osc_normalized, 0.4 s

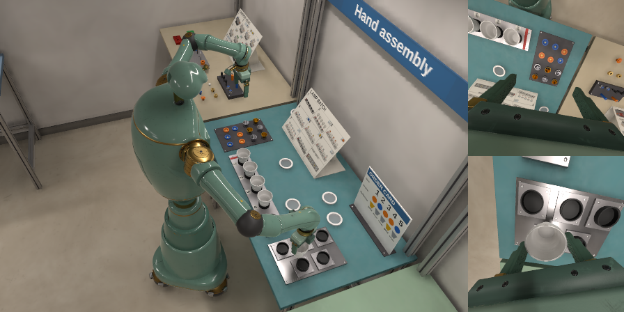R 384 -512 126, 0 -1 -100, 92 40 0, 72. L 401 281 373, 1 0 -100, -6 100 0, 110. Base. Camera -170 -1174 1547, 24 64 -73, 94 -33 2

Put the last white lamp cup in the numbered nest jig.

[-0.057, 0.543, 0.024, 0.003, -0.007, -0.327, -0.20, 0.000, 0.000, 0.000, 0.000, 0.000, 0.000, -1.00, 0.000, 0.000, 0.000]
